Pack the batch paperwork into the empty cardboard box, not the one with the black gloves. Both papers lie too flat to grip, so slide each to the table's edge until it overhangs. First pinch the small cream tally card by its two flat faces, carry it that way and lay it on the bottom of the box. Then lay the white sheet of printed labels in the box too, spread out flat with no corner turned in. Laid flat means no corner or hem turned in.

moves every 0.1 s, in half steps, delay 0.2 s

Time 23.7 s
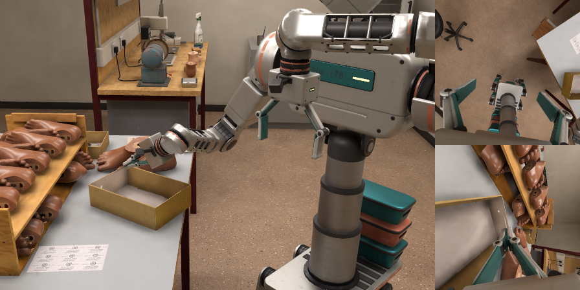C522 R423672622429554545454416529000e506661665 L541604499500600500430500572144e620537469

R502600499e519508509
R502584499497498497500
R502560499
R500544500497498497511
R502528499499500498500
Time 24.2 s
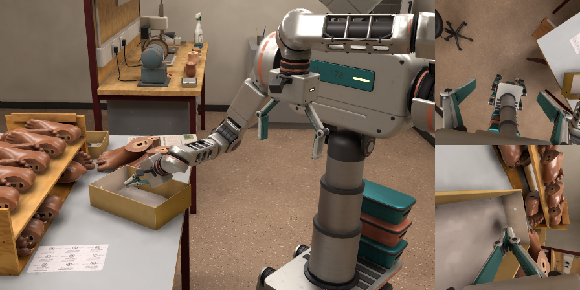C522 R423692622430556544452417530000e510663666 L541604499500600500430500572144e620537469

hold
R500504500500500500500
hold
hold
R500500500
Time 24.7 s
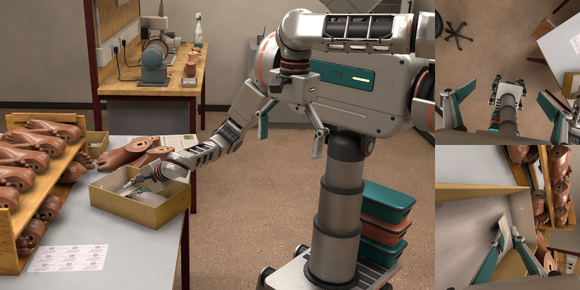C522 R423697622431557544451418531017e512664666 L541604499500600500430500572144e620537469

R503508497496500495500
R505518496493500488503
R510528493487500480500
R515532489484500474500
R527526482483500477500
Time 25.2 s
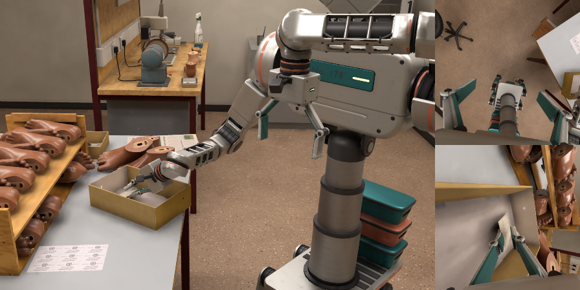C522 R424698622432560543450420532017e512664666 L541604499500600500430500572144e620537469

R540516472487500480500
R547508469488500483500
R545504472492500486500
R529500481
R516500491
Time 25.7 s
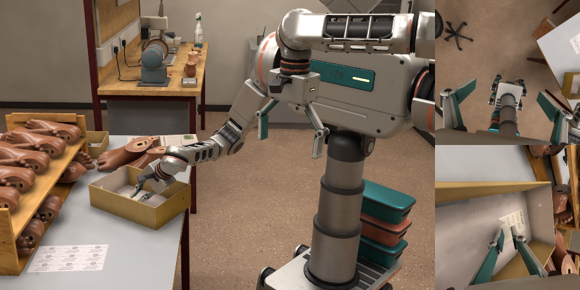C522 R431702618444575536437433540020e512665665 L541604499500600500430500572144e620537469

hold
hold
hold
R494472502502494504500e488490518
R489440505504486509496e479482533
R482402510506478515500e471470549
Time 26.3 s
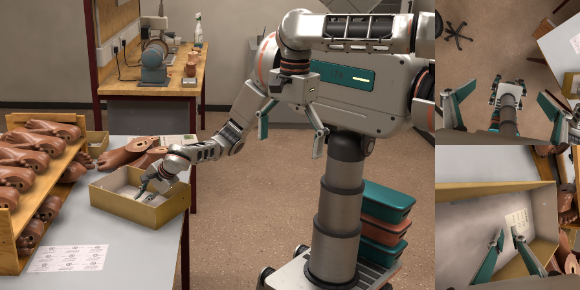C522 R434702616446576535435436541020e513665664 L541604499500600500430500572144e620537469

R480382509510472518494e468464553
R473376492511468519500e463464540
R466386467510466518500e460470517
R460422428506470513497e458486473
R456456397502474506496
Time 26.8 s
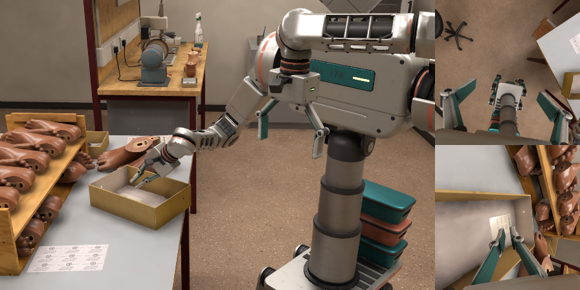C522 R431686617435570529436429530014e507659673 L541604499500600500430500572144e620537469

R455488376501478502500
R455500365500480500500
R454506363499480498500
R454506363499480498500
R454506363499480498503
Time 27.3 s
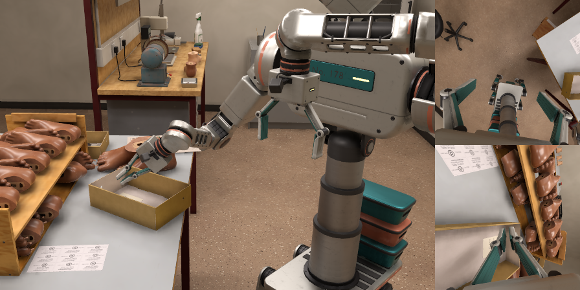C522 R422674597426565517437424514010e500658660 L541604499500600500430500572144e620537469

R456508364497478499496
R456506364497478499500e484482398
R458508363497478499487e485476400
R456512364497478499500
R458524368498480496500
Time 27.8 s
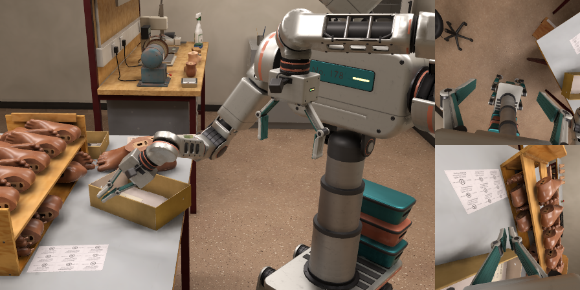C522 R413675568425566507434425505002e496657636 L541604499500600500430500572144e620537469

R466556386499482487500
R474588411499486477500
R486616447498492470500
R495624474497496468500
R503610492497498473500
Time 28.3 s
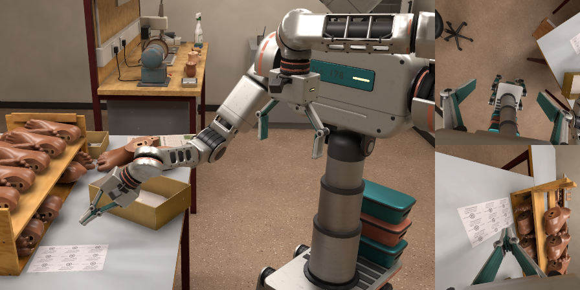C522 R405682542429571498430429496000e494650615 L541604499500600500430500572144e620537469

R504588500498500481500e513496470
R504564500
R503548501500500496500
R503530501
hold
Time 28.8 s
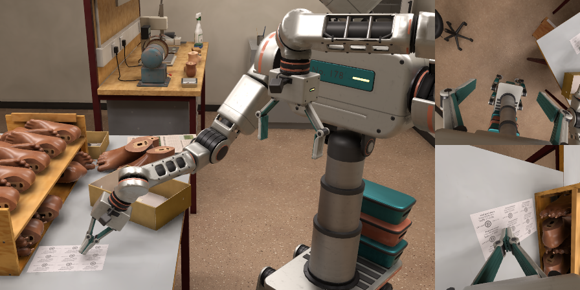C522 R404703539442582496419442495000e496647606 L541604499500600500430500572144e620537469

hold
hold
R526510500
R552510499499502498500
R586510498
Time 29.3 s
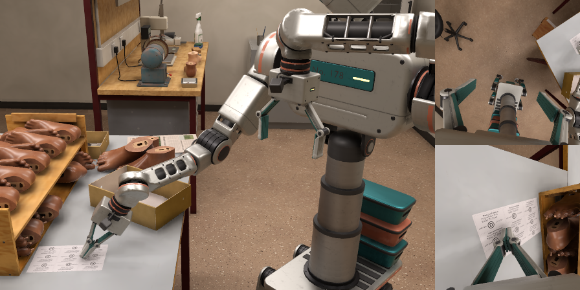C522 R404706539442582496419442495000e497647605 L541604499500600500430500572144e620537469

R606510498501504497500
R618510495501504497500
R622510495501506497500
R622510495501506497500
R622510495501506497500
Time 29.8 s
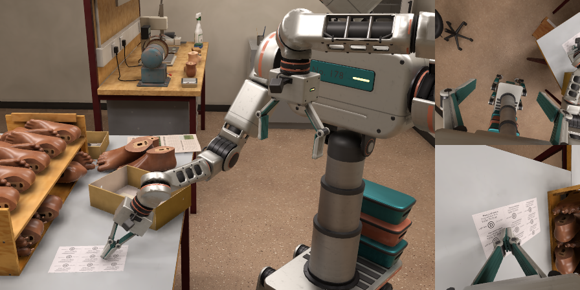C522 R422705538442581497419442496000e505656610 L541604499500600500430500572144e620537469

R622510495501506497500e551532517
R624510494501506497500e550528515
R623510497501506497500
R620510496501506497500
R605510496
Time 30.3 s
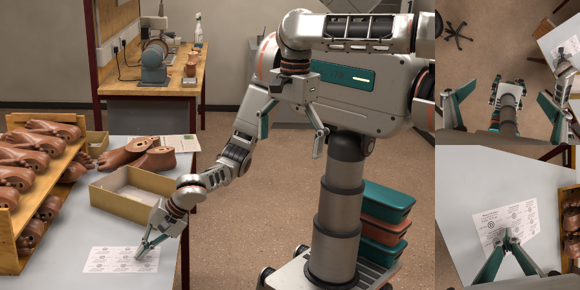C522 R447705538442581499419442499000e516664615 L541604499500600500430500572144e620537469

R586506498501504497500
R558492499502502499500
R539478500502502504511
R534474498501502517500
R540482498503502532521
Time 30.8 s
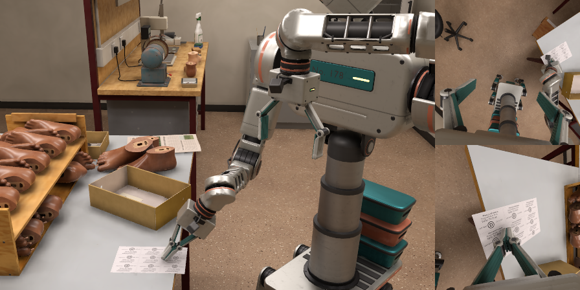C522 R465705537442581500419442501000e525668617 L541604499500600500430500572144e620537469

R551494497503500542500
R556500498503500547511e541516519
R558500497501500548500
R556502498500500546505
R549500498500500539500
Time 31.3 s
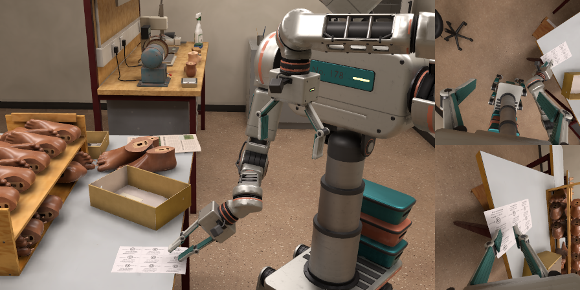C522 R474702537424565501435424501031e532670619 L541604499500600500430500572144e620537469

R539502499501498532500
R523500499
hold
R504500498501500502500
R500500500
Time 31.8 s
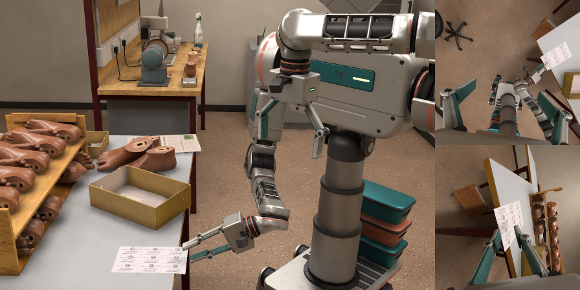C522 R483702537410544501456410501036e538672621 L541604499500600500430500572144e620537469

R500500500
hold
Re486496497
Re463492496
Re443488494
Re433484492
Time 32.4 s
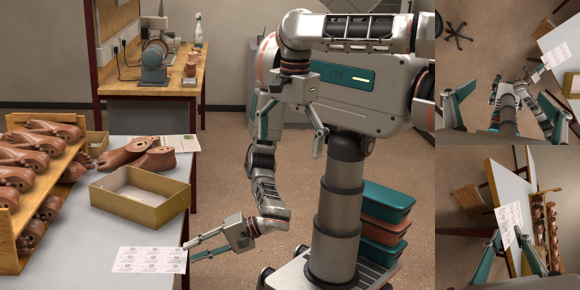C522 R483702537410544501456410500036e538672621 L541604499500600500430500572144e620537469

Re434482489
R500504500501500506500e454484489
R504512500501500517500e481492486
R509520500500500530500
R513526501501500539500
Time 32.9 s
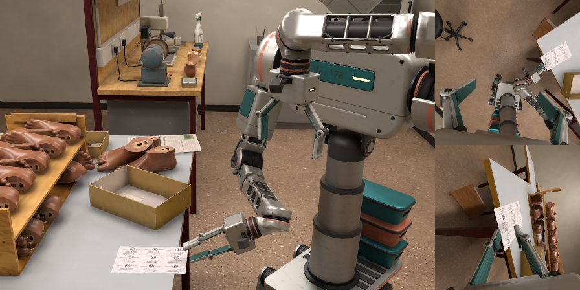C522 R483703537409542501458409500036e526669619 L541604499500600500430500572144e620537469

R511528500501500543500
R507526501502500545500
R492522501500500539500
R477518501501498532500e504484459
R460512502501498522500e492486471
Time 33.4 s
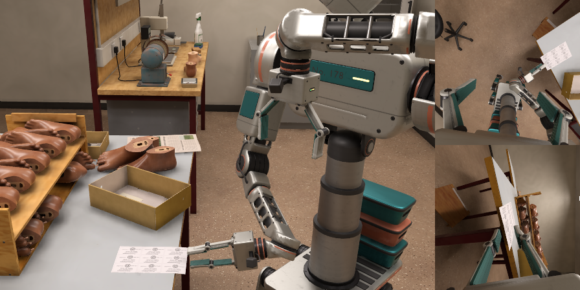C522 R485707537402518501482402500036e531668613 L541604499500600500430500572144e620537469

R449508503499500513500e485488480
R457502501501500506500
hold
hold
R498500501500500500464
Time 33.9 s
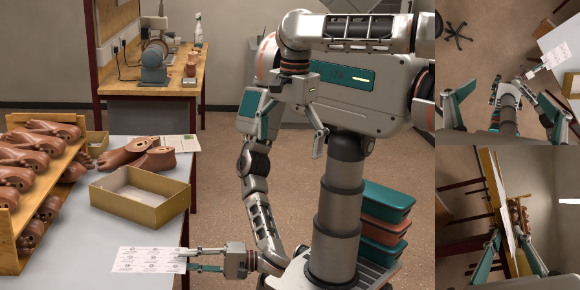C522 R477710537400500501500400500036e531665607 L541604499500600500430500572144e620537469

hold
hold
hold
hold
hold
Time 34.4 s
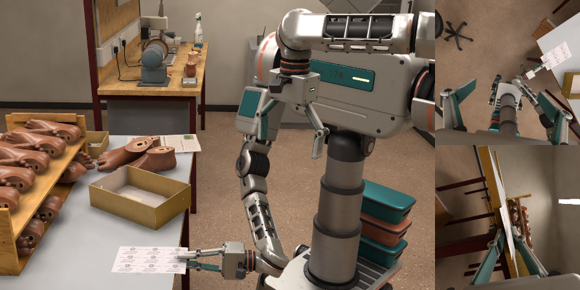C522 R476710537400500501500400500007e530665607 L541604499500600500430500572144e620537469

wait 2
R487476499500500496500
R471448499499500492500
R451416502499502487500
R432394503498506486500e432494545
R425386504499512483500e438486527
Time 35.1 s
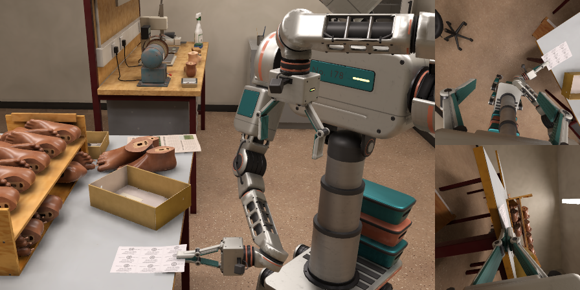C522 R474705537400504501496400500001e528666610 L541604499500600500430500572144e620537469

R421384504498518479500e447480503
R419386504498522479500e460476487
R418386507497522477500e463474475
R418388512497522477500e465472469
R418388518495522478500e468468466
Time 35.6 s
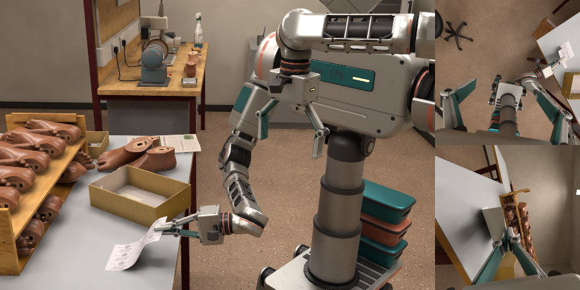C522 R460684538402517509484401502001e515663615 L541604499500600500430500572144e620537469

R422390525496522480500e471466463
R422390532494522481500e471464463
R422390536494522481500e471462458
R423390540491522480500e484464448
R425392543491522480500e493462440
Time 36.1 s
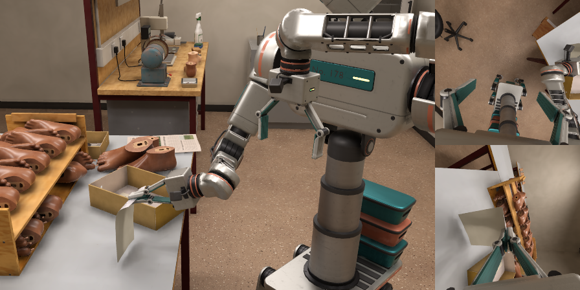C522 R441658542409534525467406510001e508657608 L541604499500600500430500572144e620537469

R428396551494522481500
R435410572495520483500
R446432593496518486500e501484478
R464462618495514489500e512514508
R478484631498510494500
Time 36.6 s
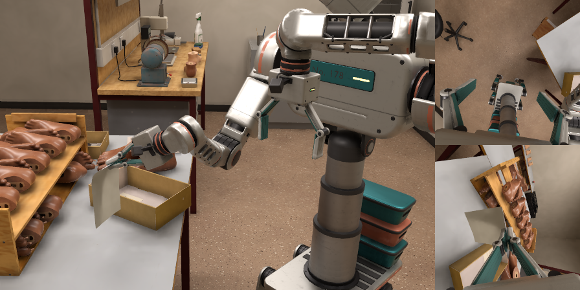C522 R426637553420549536456413520001e506648597 L541604499500600500430500572144e620537469

R489498640498508496500
R492506643499508498500
R495508644498508496500
R495508644498508496500
R496506641498508496500e501532572
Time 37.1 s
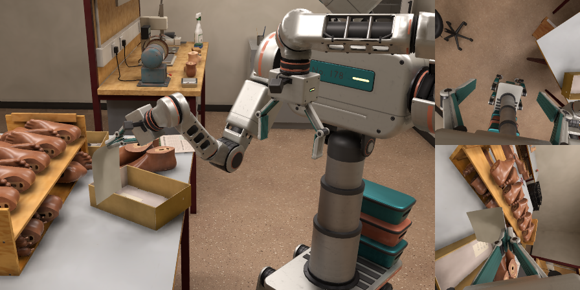C522 R421634580425553539453415526001e508654603 L541604499500600500430500572144e620537469

R494506642500508496500
R493508640500508496500
R494508638498506496500
R495506620498506496500
R497504595
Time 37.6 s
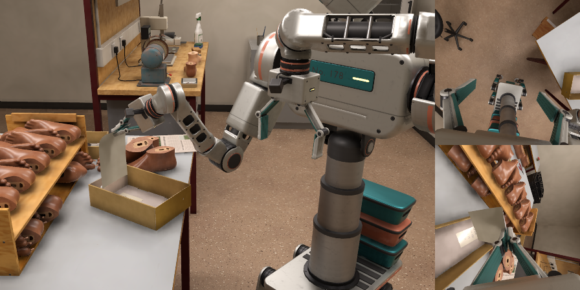C522 R419636610429556542452417529001e508661619 L541604499500600500430500572144e620537469

R499502557499504498500
hold
hold
hold
hold
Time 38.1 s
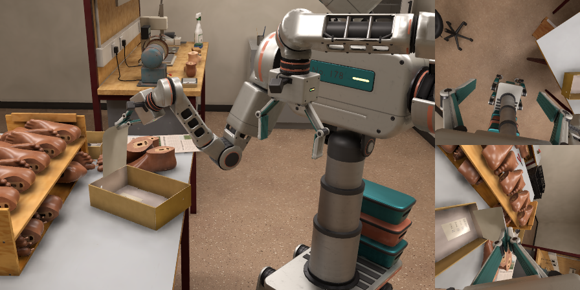C522 R418636626431557544452418531001e508664629 L541604499500600500430500572144e620537469

hold
hold
hold
hold
R498500501
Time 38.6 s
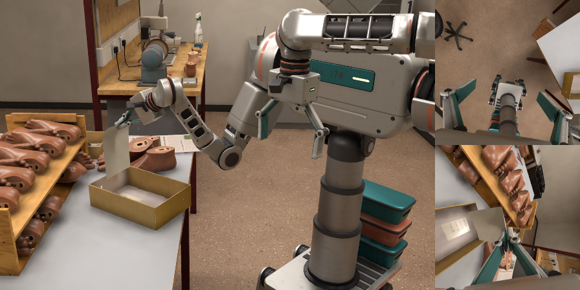C522 R418636626431557544452418531001e507663629 L541604499500600500430500572144e620537469

hold
hold
R498518501e501504522
R496542502499500498500e506510545
R495574504
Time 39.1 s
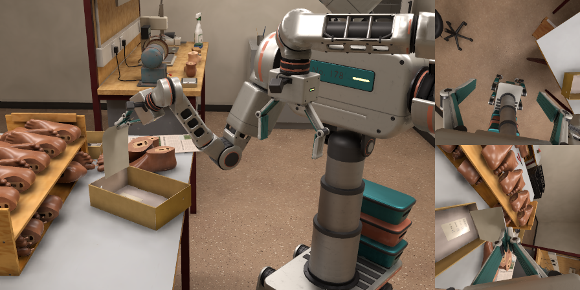C522 R418636626431557544452418531001e507663629 L541604499500600500430500572144e620537469

R492594508
R493606505498498496500
R495608504
R513600490492500491500
R537586475486500482500
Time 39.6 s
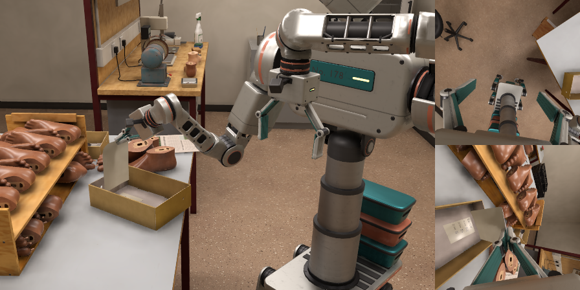C522 R417653627431558544451419531001e510666642 L541604499500600500430500572144e620537469

R558574462483500475500e534514479
R568568455481500471500
R568570455483500470500
R568572455481500471500
R566574456482500473500
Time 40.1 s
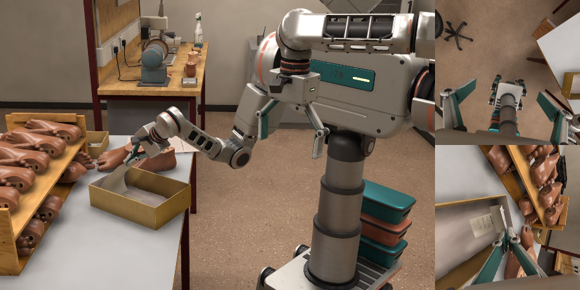C522 R426670621440571537440429538001e517669644 L541604499500600500430500572144e620537469

R564574457483500475500
R558574462485500476500
R549572468486500478500
R539570474487500480500
R532566478488500481500
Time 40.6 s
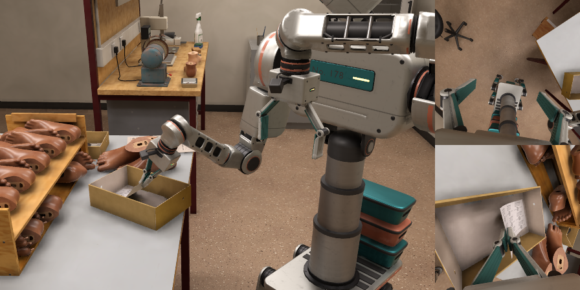C522 R439686612455585528428447545001e526672638 L541604499500600500430500572144e620537469

R525564483488500483500
R522560486489500485519
R515544489491500489500
R508524494495500493500
hold
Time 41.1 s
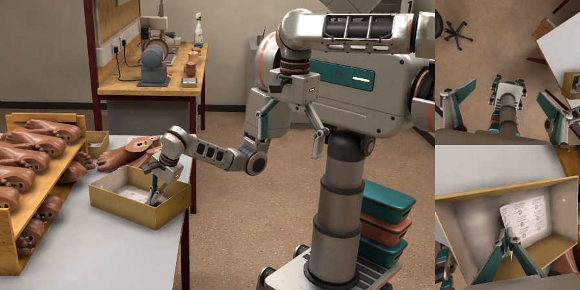C522 R446699608466592521422460549006e531673638 L541604499500600500430500572144e620537469

hold
hold
R510488493498500494500e487498506
R519474488493500490504e481496502
R519448488496500495500e490496476
R511424491502500506516e511496434
